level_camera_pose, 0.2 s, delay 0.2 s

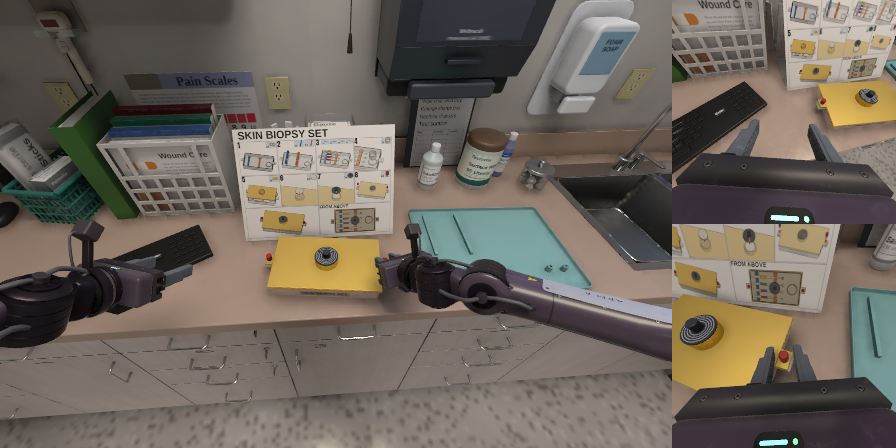R 121 562 421, -26 64 72, 94 0 33, 26. L -317 445 316, 18 64 75, 97 0 -23, 69. Base. Head -3 46. Camera 624, 0 72 69, 100 0 0
R530641355474564572594500533026 L421611329518564575597500477069 B500500500 E500500

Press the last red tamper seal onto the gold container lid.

R530631354
